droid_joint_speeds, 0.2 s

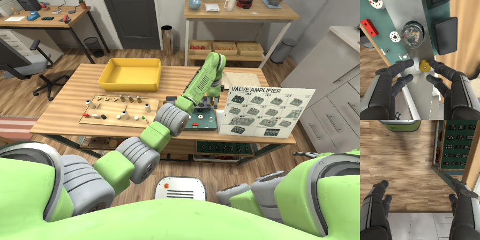R joints 71 -13 74 55 112 157 39, 217 -594 869, 0 0 -100, 100 3 0, 126, tips 18 -74 147, 18 74 147, -18 74 147, -18 -74 147. L joints -33 44 32 31 146 129 -27, 561 -180 915, -6 -21 -97, 96 -29 0, 29, tips 19 25 147, 18 -20 146, -18 -23 147, -18 22 146. Torso joints 645. Base. Camera 100 1 1476, 52 2 -86, 4 -100 0

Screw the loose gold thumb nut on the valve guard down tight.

[0.02, 0.00, 0.00, 0.00, 0.01, 0.00, -0.01, 0.00, 0.000, 0.000, 0.000, 0.000, 0.000, 0.000, 0.000, 0.000, 0.000, 0.000, 0.000, 0.000, -0.09, 0.13, -0.12, -0.03, 0.04, -0.08, 0.13, 0.76, 0.000, 0.000, 0.000, 0.000, -0.008, 0.004, 0.000, 0.000, 0.000, 0.000, 0.000, 0.000, 0.000, 0.000, 0.000, 0.00]
